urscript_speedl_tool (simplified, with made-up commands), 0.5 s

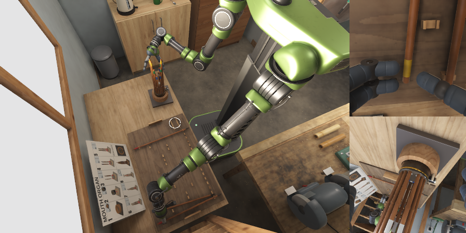R -153 974 871, 1 73 -68, 82 39 43, 126, tips 0 -75 146, 12 74 147, -12 74 147. L -74 1129 -33, 2 100 -8, 28 -9 -96, 18, tips 0 18 130, 12 -17 130, -12 -17 131. Base. Camera 1911, 0 90 45, 100 0 0

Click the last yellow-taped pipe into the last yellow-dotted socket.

right: speedl(in_tool([0.000, 0.000, 0.000, 0.00, 0.00, 0.00]), a=5)
right: rq_move(0)
right: set_thumb([0.000, 0.000, 0.000])
right: set_index([0.000, 0.000, 0.000])
right: set_middle([0.000, 0.000, 0.000])
left: speedl(in_tool([0.000, -0.002, 0.014, 0.00, 0.00, 0.00]), a=5)
left: rq_move(218)
left: set_thumb([0.000, 0.000, 0.000])
left: set_index([0.000, 0.000, 0.000])
left: set_middle([0.000, 0.000, 0.000])
set_base([0.000, 0.000, 0.000])
